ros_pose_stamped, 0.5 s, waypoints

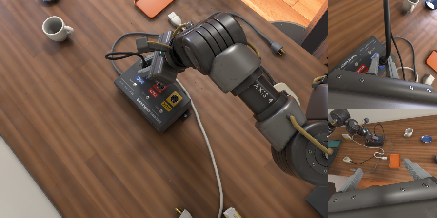R 409 -8 317, 34 72 -61, 90 -43 -1, 110. L 550 388 82, 64 -9 -76, -14 -99 0, 18. Camera 422 691 737, 10 -29 -95, -99 -9 -8
right_pose: {position: {x: 0.4089, y: -0.0078, z: 0.3171}, orientation: {x: -0.760, y: -0.475, z: -0.372, w: 0.240}}
right_gripper: {position: 0.1100}
left_pose: {position: {x: 0.5504, y: 0.3878, z: 0.0819}, orientation: {x: 0.937, y: -0.066, z: 0.342, w: 0.024}}
left_gripper: {position: 0.0179}

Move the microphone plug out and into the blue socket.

right_pose: {position: {x: 0.4092, y: -0.0074, z: 0.3171}, orientation: {x: -0.760, y: -0.475, z: -0.372, w: 0.240}}
left_pose: {position: {x: 0.5513, y: 0.3871, z: 0.0644}, orientation: {x: 0.939, y: -0.066, z: 0.338, w: 0.022}}
left_gripper: {position: 0.0000}
